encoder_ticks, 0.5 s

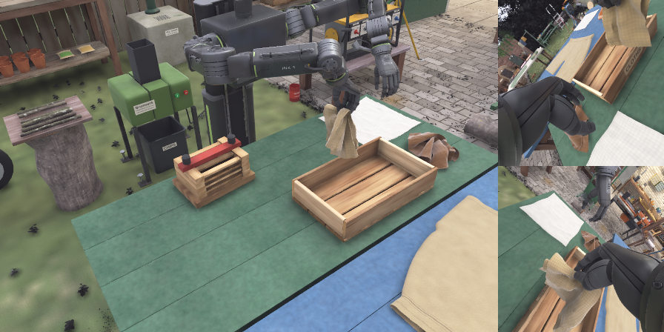R joints 105 23 -95 72 121 -72 -39, 562 -29 253, -1 -14 -99, 6 99 -14, 0, tips 15 40 101, 19 51 106, 5 46 104, -11 43 102, -23 44 92. L joints 120 63 -117 116 84 -52 31, 513 222 212, 0 0 -100, -91 42 0, 44, tips 12 -11 105, 17 -67 105, 3 -67 106, -11 -68 102, -23 -70 92. Torso joints 680. Base. Camera 1272 -841 858, -66 44 -60, 59 80 -6
3241,2305,962,2865,3421,1231,1600,0,15,40,101,19,51,106,5,46,104,-11,43,102,-23,44,92,3417,2770,717,3368,3000,1458,2405,44,12,-11,105,17,-67,105,3,-67,106,-11,-68,102,-23,-70,92,680,0,0,2048

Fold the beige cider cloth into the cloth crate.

3245,2309,962,2875,3420,1233,1606,0,22,79,65,16,19,87,4,32,97,-11,43,102,-23,45,92,3421,2775,717,3376,2998,1455,2408,44,12,-11,105,17,-67,105,3,-67,106,-11,-68,102,-23,-69,92,680,95,0,2047
